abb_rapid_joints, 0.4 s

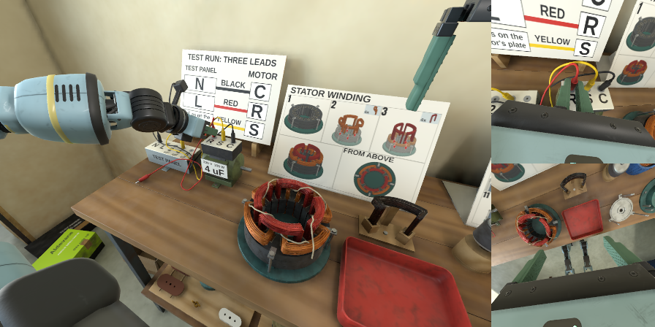R joints 162 13 -99 67 -53 106 -124, 506 -74 361, 0 0 -100, 0 -100 0, 110. L joints -13 110 39 109 62 -32 50, 625 403 163, 82 -10 -56, -12 -99 1, 11. Torso joints 358. Base. Camera 206 43 435, 70 40 -59, 50 -87 0
T_ROB_R: MoveAbsJ [161.9,13.3,-99.0,66.8,-52.9,106.4,-124.3], vmax, fine, tool0;
T_ROB_R: g_MoveTo 110.0;
T_ROB_L: MoveAbsJ [-13.1,110.0,39.2,109.3,61.6,-32.3,50.1], vmax, fine, tool0;
T_ROB_L: g_MoveTo 11.0;
Set_torso [358.4];
Set_base [0.0,0.0,0.0];

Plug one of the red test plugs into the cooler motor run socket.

T_ROB_R: MoveAbsJ [161.8,13.1,-99.1,66.4,-53.0,106.5,-124.5], vmax, fine, tool0;
T_ROB_L: MoveAbsJ [-14.9,110.3,38.9,109.0,59.8,-31.2,51.7], vmax, fine, tool0;
T_ROB_L: g_MoveTo 0.0;
